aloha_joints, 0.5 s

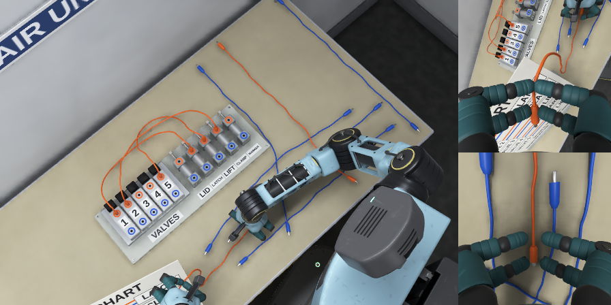R joints 35 15 -68 98 39 -96 74, 365 -2 16, 0 1 -100, 100 -9 0, 13, tips 19 -14 109, 19 15 109, -19 14 109, -19 -14 109. L joints -3 56 27 141 82 -95 43, 389 269 301, 43 -35 -83, -90 -15 -41, 0, tips 19 6 108, 19 -7 108, -19 -11 108, -19 11 107. Torso joints 810. Base. Camera 154 288 1703, 22 -24 -94, -82 -57 -4
[-0.056, 0.986, 0.466, 2.453, 1.438, -1.663, 0.747, 0.00, 0.019, 0.006, 0.108, 0.019, -0.007, 0.108, -0.019, -0.011, 0.108, -0.019, 0.011, 0.107, 0.617, 0.270, -1.195, 1.706, 0.678, -1.673, 1.283, 0.12, 0.019, -0.014, 0.109, 0.019, 0.015, 0.109, -0.019, 0.014, 0.109, -0.019, -0.014, 0.109, 0.810, 0.000, 0.000, 0.000]

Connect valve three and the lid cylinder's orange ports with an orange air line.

[-0.057, 0.985, 0.463, 2.452, 1.436, -1.661, 0.746, 0.00, 0.019, 0.002, 0.106, 0.019, 0.000, 0.103, -0.019, -0.005, 0.104, -0.019, 0.006, 0.104, 0.594, 0.266, -1.218, 1.663, 0.644, -1.616, 1.274, 0.12, 0.019, -0.015, 0.109, 0.019, 0.015, 0.109, -0.019, 0.014, 0.110, -0.019, -0.015, 0.110, 0.810, 0.000, 0.000, 0.000]
